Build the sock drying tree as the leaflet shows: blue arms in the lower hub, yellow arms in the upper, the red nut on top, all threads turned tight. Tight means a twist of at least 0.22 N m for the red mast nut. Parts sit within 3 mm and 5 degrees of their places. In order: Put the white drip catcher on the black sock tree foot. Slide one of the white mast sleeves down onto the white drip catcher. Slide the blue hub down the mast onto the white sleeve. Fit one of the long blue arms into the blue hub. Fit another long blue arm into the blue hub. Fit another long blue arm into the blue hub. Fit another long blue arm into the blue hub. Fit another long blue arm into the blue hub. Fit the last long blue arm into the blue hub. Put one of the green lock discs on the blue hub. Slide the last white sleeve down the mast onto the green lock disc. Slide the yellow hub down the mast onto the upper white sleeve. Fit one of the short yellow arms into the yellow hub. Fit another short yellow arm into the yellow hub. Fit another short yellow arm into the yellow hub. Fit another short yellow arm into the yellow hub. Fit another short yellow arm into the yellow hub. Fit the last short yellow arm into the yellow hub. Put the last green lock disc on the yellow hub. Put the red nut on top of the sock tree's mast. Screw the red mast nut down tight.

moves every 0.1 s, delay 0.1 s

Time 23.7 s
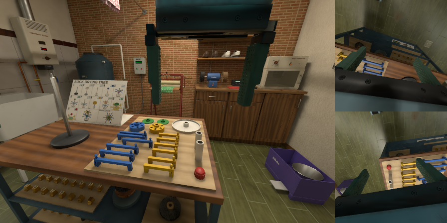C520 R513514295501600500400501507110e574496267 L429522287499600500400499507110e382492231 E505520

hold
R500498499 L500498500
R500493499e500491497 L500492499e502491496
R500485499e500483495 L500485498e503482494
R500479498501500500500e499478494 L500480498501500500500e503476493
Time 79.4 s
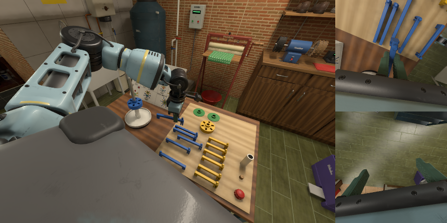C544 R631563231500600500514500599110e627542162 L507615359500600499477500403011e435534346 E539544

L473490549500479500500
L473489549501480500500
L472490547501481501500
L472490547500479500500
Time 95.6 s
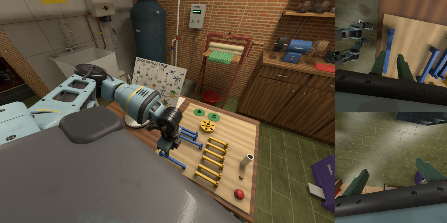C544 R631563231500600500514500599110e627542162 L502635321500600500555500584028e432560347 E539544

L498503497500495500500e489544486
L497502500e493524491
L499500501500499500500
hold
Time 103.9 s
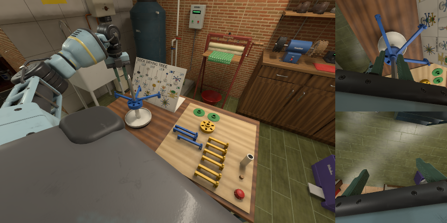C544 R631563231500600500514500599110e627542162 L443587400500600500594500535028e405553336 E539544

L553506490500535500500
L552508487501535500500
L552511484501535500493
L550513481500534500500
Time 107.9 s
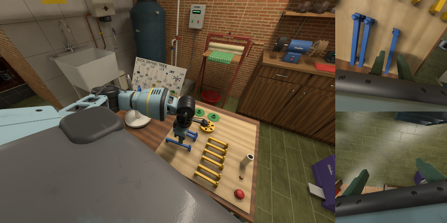C544 R631563231500600500514500599110e627542162 L517636338500600500461500408029e441577344 E539544

L494523501
L493527501501500501500
L495522502
L497513501
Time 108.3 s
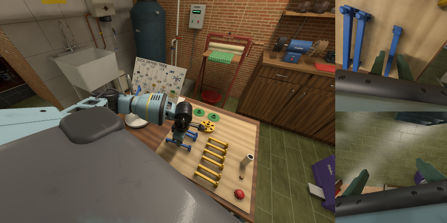C544 R631563231500600500514500599110e627542162 L515646339499600500461500408029e439580342 E539544

L498505500
hold
L500500500500500500471
hold
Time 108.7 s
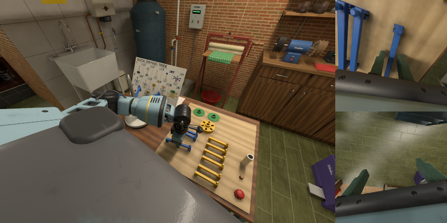C544 R631563231500600500514500599110e627542162 L514647339499600500461500408026e439581342 E539544

hold
hold
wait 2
L500487500
L500475500500497499500
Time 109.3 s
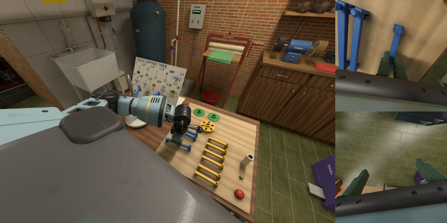C544 R631563231500600500514500599110e627542162 L514647339499600500461500408011e439581342 E539544

L498467500500485500500
L496465501500473500500
L492470502499467500500
L486478503499465500500e487490501
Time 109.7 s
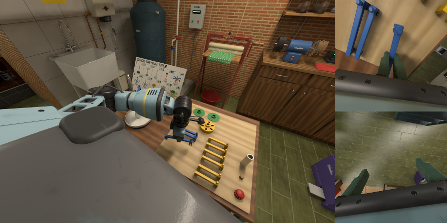C544 R631563231500600500514500599110e627542162 L514634339500600501481501402011e437576344 E539544

L479485505500464500500e479490499
L473488506500464500500
L469490507499465501500
L468491508499464501500
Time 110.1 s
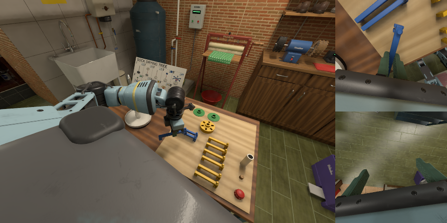C544 R631563231500600500514500599110e627542162 L505627341500600501533500406011e428573343 E539544

L468491509500464500500
L469490510500465500500
L469490510500464500500
L469490511500464500500
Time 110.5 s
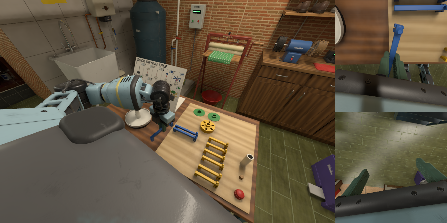C544 R631563231500600500514500599110e627542162 L490622345500600500581500441011e411567338 E539544

L469490512500464500500
L469490512499464500500
L469490512499465500500
L469490513500465501500
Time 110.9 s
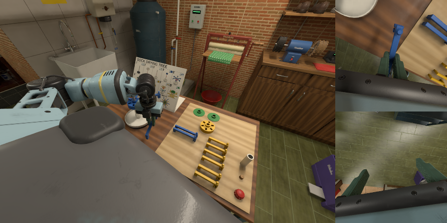C544 R631563231500600500514500599110e627542162 L476618350500600500600500492011e400560332 E539544

L469490514500465501500
L470490515500465500500
L470489516500464500500
L470489516500464500500
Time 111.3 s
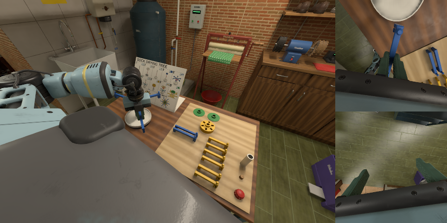C544 R631563231500600500514500599110e627542162 L463613356500600500590500543011e391553326 E539544

L470490516500464500500
L470490517500465500500
L470490518500465500500
L470490519500465500500
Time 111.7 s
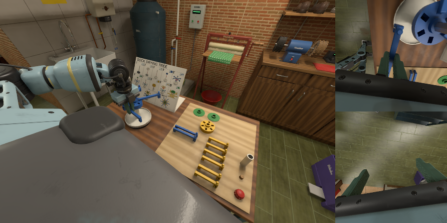C544 R631563231500600500514500599110e627542162 L451609362500600500561500579011e386548321 E539544

L470490519499465500500
L471490519499464500500e494497493
L472491519500464500500
L474492519501465500500
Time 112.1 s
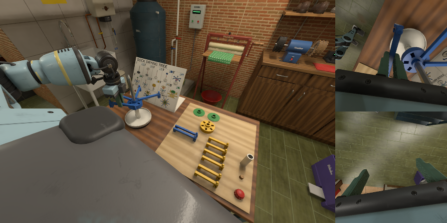C544 R631563231500600500514500599110e627542162 L438605370500600499511501599011e383545317 E539544

L480502513500467501500
L487509509500470501500
L494513505500478500500
L498512502500486500500
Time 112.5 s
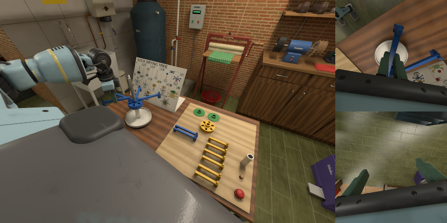C544 R631563231500600500514500599110e627542162 L429606376499600500459500591011e382544316 E539544

L499507500500493500500
L500502500
hold
L501500500500500500500
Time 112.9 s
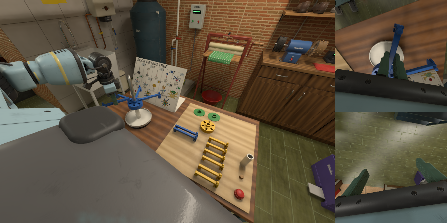C544 R631563231500600500514500599110e627542162 L429609376500600500450500587011e382544316 E539544

hold
L500500500
L500502500
L501505499500500499500
L501506499
L501505500
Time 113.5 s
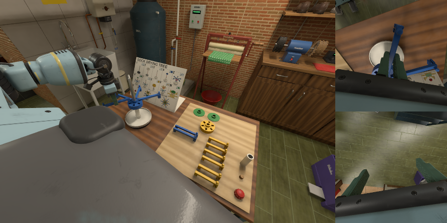C544 R631563231500600500514500599110e627542162 L429610376500600500450500587011e382545316 E539544

L500505500
L500506500
L500506500
L500506500
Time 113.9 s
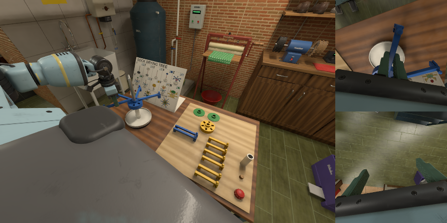C544 R631563231500600500514500599110e627542162 L429612376500600500450500587011e382545316 E539544

L500506500
L500506500
L500505500
L500505500
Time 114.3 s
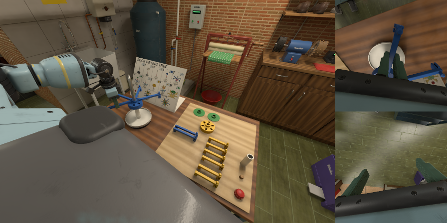C544 R631563231500600500514500599110e627542162 L429615376500600500450500587011e383545316 E539544

L500505500
L500504500
hold
hold
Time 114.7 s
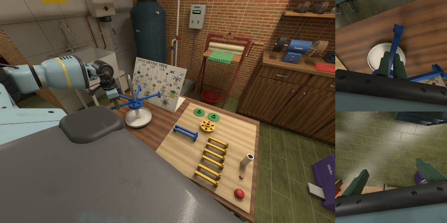C544 R631563231500600500514500599110e627542162 L429617376501600500450500587011e383545317 E539544

hold
hold
L500500500499500501517
hold
L500501500500500500500
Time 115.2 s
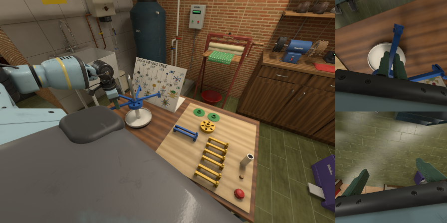C544 R631563231500600500514500599110e627542162 L429617376500600500450500587016e383545317 E539544

L500500500
L500494500
L500481500
L500470500500506500500
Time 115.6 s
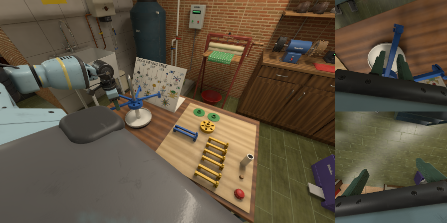C544 R631563231500600500514500599110e627542162 L429616376500600500450500587028e383545317 E539544

L500464500500519500500
L501463499500530500500
L504463498501535500500
L510472495501536500500
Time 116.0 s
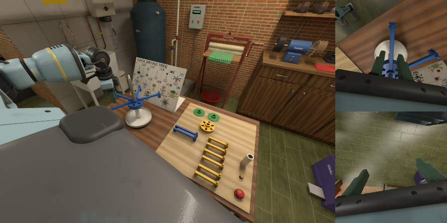C544 R631563231500600500514500599110e627542162 L430601376501600500473500596028e382544315 E539544

L519487491500537500500
L528499488500537501500
L532505486500537501500
L534507485500537500500
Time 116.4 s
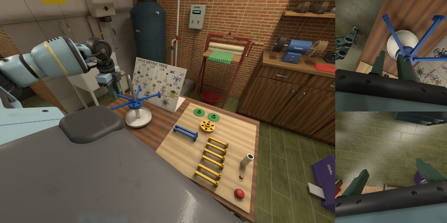C544 R631563231500600500514500599110e627542162 L439595372500600500534500594028e385546319 E539544

L534508485500536500500
L535509486500536500500
L535510488500537499500
L535511488500537499500
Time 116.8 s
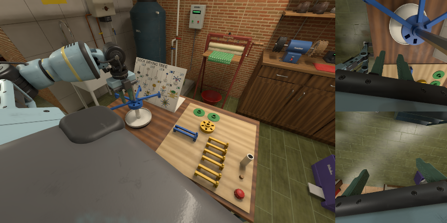C544 R631563231500600500514500599110e627542162 L452598367500600500574500568028e389549324 E539544

L534512489501537500500
L534512490501536500487e521513517
L534512491500536500500e523512517
L535513491500536500500
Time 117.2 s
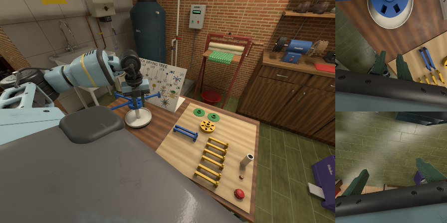C544 R631563231500600500514500599110e627542162 L467602362500600500598500518018e397556331 E539544

L535513492500537500500
L534516493500537500500
L534516494500537499500
L535516495500536499500
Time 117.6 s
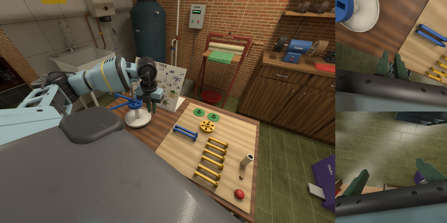C544 R631563231500600500514500599110e627542162 L482608359499600500593500464015e409562338 E539544

L535517496501536500500
L535518497501537500500
L535519497500537499500
L534518498500536499500
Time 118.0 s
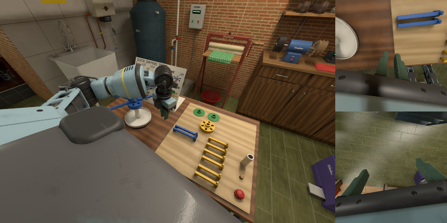C544 R631563231500600500514500599110e627542162 L497616357499600500560500420015e422568342 E539544

L531518498501537500500
L529518498501537500500e527505503
L529519497500537499500
L530520496500536499500
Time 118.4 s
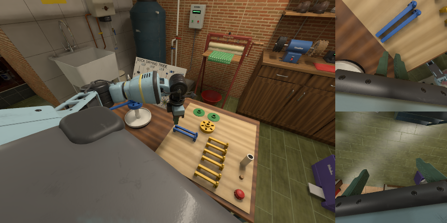C544 R631563231500600500514500599110e627542162 L512625356499600500503500400015e438573345 E539544

L530523495500534500500
L528521495501529500500
L521516496501521499500
L513511497500513499500
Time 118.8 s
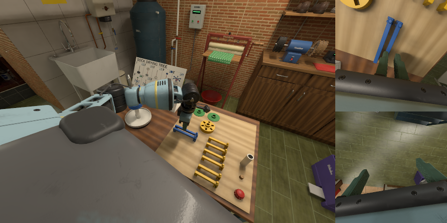C544 R631563231500600500514500599110e627542162 L523633355499600500461499408015e448576345 E539544

hold
L501501499500501500500
hold
hold
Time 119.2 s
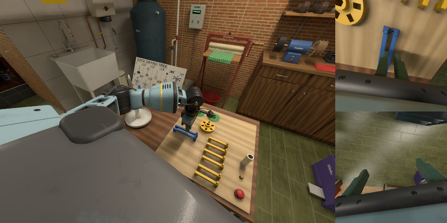C544 R631563231500600500514500599110e627542162 L527636354500600500450500413015e451577344 E539544

L497508501
L494516502
L493519503
L495515503
L497509501501501499500
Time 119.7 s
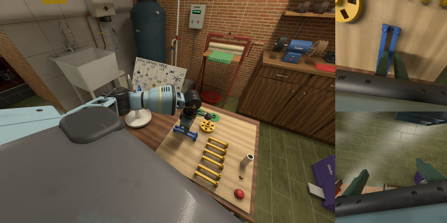C544 R631563231500600500514500599110e627542162 L525642355499600500451499413015e449580343 E539544

hold
L500500500500500500500
hold
hold
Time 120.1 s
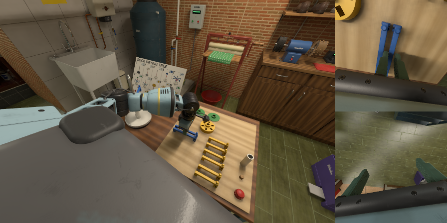C544 R631563231500600500514500599110e627542162 L524643355500600500450500413015e449580343 E539544

hold
L500502500
L500505500
L500506500
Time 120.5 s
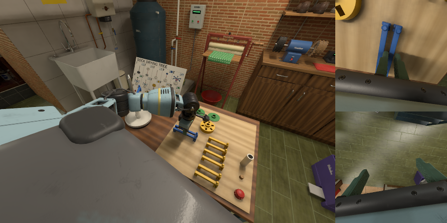C544 R631563231500600500514500599110e627542162 L524644355500600500450500413015e449580343 E539544

L500506500
L500506500
L500506500
L500504500
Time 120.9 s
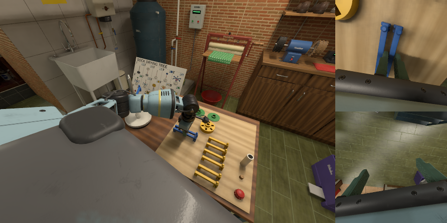C544 R631563231500600500514500599110e627542162 L524647355500600500450500413015e449582343 E539544

hold
hold
L500500500500500500485
hold
hold
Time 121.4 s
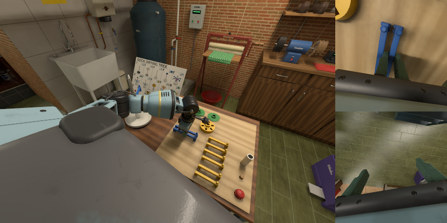C544 R631563231500600500514500599110e627542162 L524647355500600500450500413014e449582343 E539544

hold
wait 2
L500487500
L499473500500502500500
L492460501500509500500
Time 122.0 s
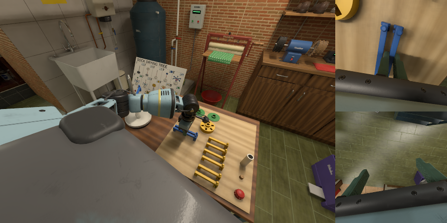C544 R631563231500600500514500599110e627542162 L524644355500600500450500414011e449581343 E539544

L482455502500516500500
L468459505500518500500
L456470506499518500500
L450477507499518500500
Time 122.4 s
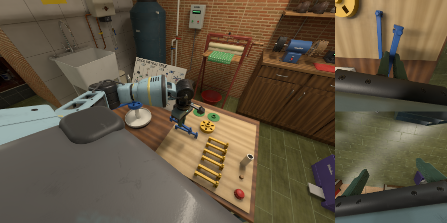C544 R631563231500600500514500599110e627542162 L514627356500600501432501427011e440573345 E539544

L448479507500518501500
L448480507500518501500
L448480507500517500500
L447480507500517500500
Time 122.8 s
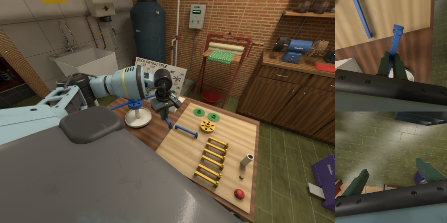C544 R631563231500600500514500599110e627542162 L492617359500600500415501448011e419565342 E539544

L447480507500517501500
L448481507500517501500
L448481507500517500500
L449483507500518500500
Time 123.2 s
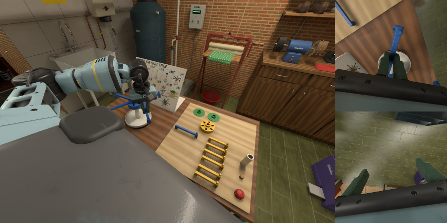C544 R631563231500600500514500599110e627542162 L469609362500600501404500471011e400556333 E539544

L452488507500518500500
L465500505500516501500
L481512503500512501500
L493512501500507501500
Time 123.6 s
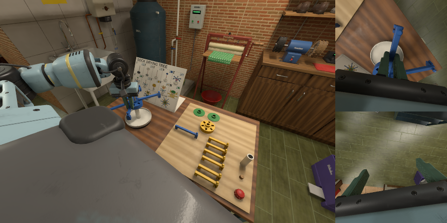C544 R631563231500600500514500599110e627542162 L451607364500600500400500497011e387549322 E539544

hold
hold
hold
L501502500
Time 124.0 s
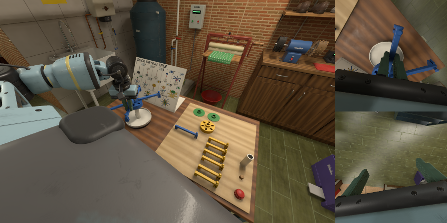C544 R631563231500600500514500599110e627542162 L450608364499600500400499499011e387549321 E539544

L501504500499500499500
L500505500
L499506500
L500506500
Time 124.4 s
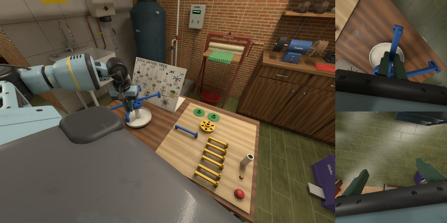C544 R631563231500600500514500599110e627542162 L451610364500600499400500499011e387549321 E539544

L500506500
L500505500
L500505500
L500506500
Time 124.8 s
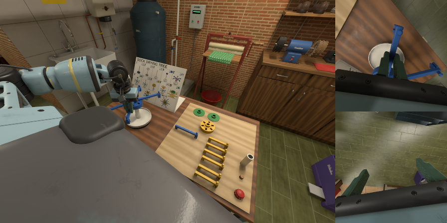C544 R631563231500600500514500599110e627542162 L450612364500600499400500499011e387549321 E539544

L500506500
L500506500
L500506500
L500505500
